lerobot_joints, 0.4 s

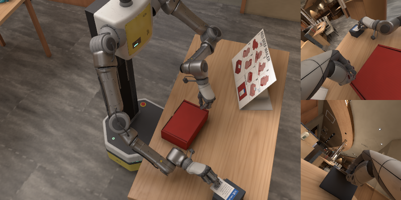R joints 31 36 -41 45 -103 -33 162, 815 -378 82, 83 -9 -56, 55 -6 83, 0, tips 17 43 133, 25 58 136, 7 59 135, -11 45 62. L joints 50 24 -66 112 30 -86 67, 556 -53 156, -14 -1 -99, -93 35 13, 0, tips 18 -45 133, 26 -55 136, 6 -54 134, -11 -45 65. Torso joints 826. Base. Camera 1010 -1064 1592, -39 49 -78, 82 57 -5
{"right_j1.pos": 30.9, "right_j2.pos": 36.2, "right_j3.pos": -40.7, "right_j4.pos": 45.5, "right_j5.pos": -103.5, "right_j6.pos": -32.8, "right_j7.pos": 161.7, "right_grip.pos": 0, "right_thumb_x.pos": 17.4, "right_thumb_y.pos": 43.4, "right_thumb_z.pos": 133.4, "right_index_x.pos": 25.4, "right_index_y.pos": 58.3, "right_index_z.pos": 135.7, "right_middle_x.pos": 6.6, "right_middle_y.pos": 58.7, "right_middle_z.pos": 134.7, "right_ring_x.pos": -10.6, "right_ring_y.pos": 44.6, "right_ring_z.pos": 62.3, "left_j1.pos": 50.3, "left_j2.pos": 24.1, "left_j3.pos": -66.0, "left_j4.pos": 112.1, "left_j5.pos": 30.0, "left_j6.pos": -85.7, "left_j7.pos": 67.0, "left_grip.pos": 0, "left_thumb_x.pos": 17.7, "left_thumb_y.pos": -45.1, "left_thumb_z.pos": 133.4, "left_index_x.pos": 25.9, "left_index_y.pos": -55.3, "left_index_z.pos": 135.5, "left_middle_x.pos": 6.2, "left_middle_y.pos": -53.9, "left_middle_z.pos": 133.9, "left_ring_x.pos": -10.8, "left_ring_y.pos": -44.7, "left_ring_z.pos": 65.3, "t1.pos": 826.0, "forward.pos": 0.0, "left.pos": 0.0, "turn_left.pos": 0.0}

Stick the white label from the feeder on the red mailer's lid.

{"right_j1.pos": 29.2, "right_j2.pos": 37.6, "right_j3.pos": -37.5, "right_j4.pos": 51.4, "right_j5.pos": -99.4, "right_j6.pos": -29.9, "right_j7.pos": 155.0, "right_grip.pos": 0, "right_thumb_x.pos": 16.5, "right_thumb_y.pos": 53.0, "right_thumb_z.pos": 130.3, "right_index_x.pos": 23.7, "right_index_y.pos": 50.6, "right_index_z.pos": 132.8, "right_middle_x.pos": 6.6, "right_middle_y.pos": 51.9, "right_middle_z.pos": 132.1, "right_ring_x.pos": -10.6, "right_ring_y.pos": 46.4, "right_ring_z.pos": 60.4, "left_j1.pos": 49.9, "left_j2.pos": 24.3, "left_j3.pos": -66.1, "left_j4.pos": 111.8, "left_j5.pos": 29.8, "left_j6.pos": -85.1, "left_j7.pos": 66.7, "left_grip.pos": 0, "left_thumb_x.pos": 17.7, "left_thumb_y.pos": -48.2, "left_thumb_z.pos": 132.8, "left_index_x.pos": 25.4, "left_index_y.pos": -53.4, "left_index_z.pos": 134.7, "left_middle_x.pos": 6.3, "left_middle_y.pos": -54.0, "left_middle_z.pos": 134.0, "left_ring_x.pos": -10.8, "left_ring_y.pos": -44.9, "left_ring_z.pos": 64.5, "t1.pos": 826.0, "forward.pos": 0.0, "left.pos": 0.0, "turn_left.pos": 0.0}
